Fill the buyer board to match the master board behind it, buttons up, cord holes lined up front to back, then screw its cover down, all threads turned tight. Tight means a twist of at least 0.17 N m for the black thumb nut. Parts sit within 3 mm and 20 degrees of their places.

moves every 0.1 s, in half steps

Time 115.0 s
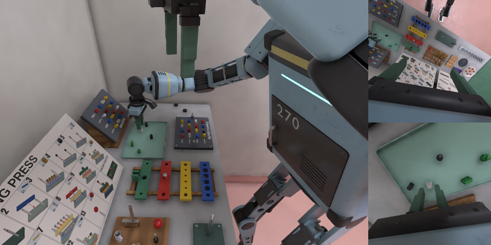C536 R449649446500600500484500401026e524595464 L498530335499600500525501403110e538511280

R501526502
R501532502500498500500
R500522500
R500512500
hold
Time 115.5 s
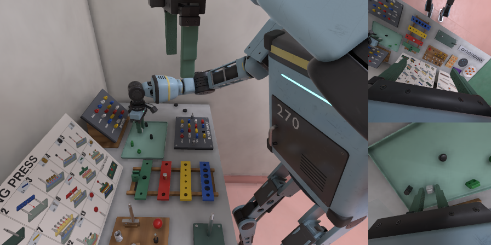C536 R449655446500600500485500401026e525597463 L498530335499600500525501403110e538511280

hold
R499500498500500500474
hold
hold
hold
R500492500
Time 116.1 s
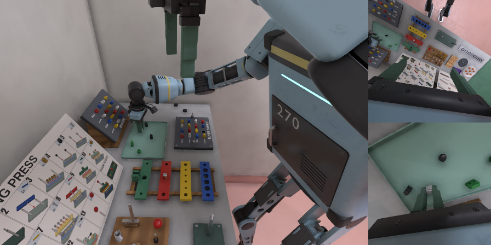C536 R449655446500600500485500401015e525597462 L498530335499600500525501403110e538511280

R500462500
R504436500
R537448500497498499500
R575478498496496495500
R599496499495494493500
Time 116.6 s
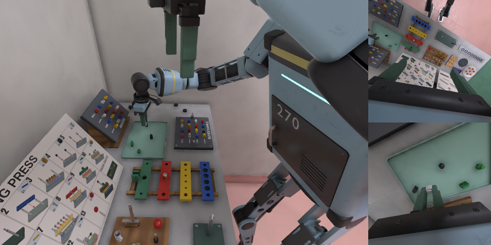C536 R455645446500600499486499401015e530595470 L498530335499600500525501403110e538511280

R607502498493494494500
R611502496493494494500e578478563
R611502496493494492500
R611502498493496492500
R610502499493496494500e567436559
